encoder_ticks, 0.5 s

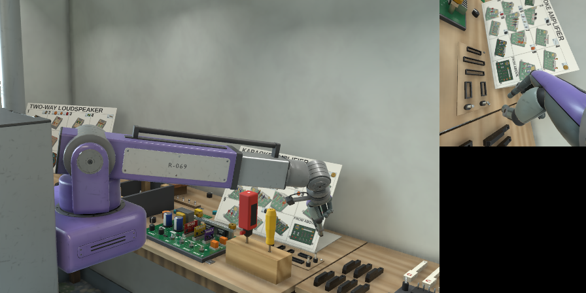R joints 31 82 115 36 -60 -93, 670 -261 110, 22 -23 -95, 72 69 0, 1, tips 20 31 122, 21 64 123, 6 29 74, -8 26 70, -18 29 63. Torso joints 690. Base. Camera -558 -982 646, 72 67 -21, 69 -73 3
2400,2979,115,2463,1369,986,1,20,31,122,21,64,123,6,29,74,-8,26,70,-18,29,63,690,0,0,2048

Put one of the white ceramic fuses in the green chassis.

2408,2951,124,2484,1374,941,1,20,31,122,21,64,123,6,29,74,-8,26,68,-17,29,65,690,0,0,2048
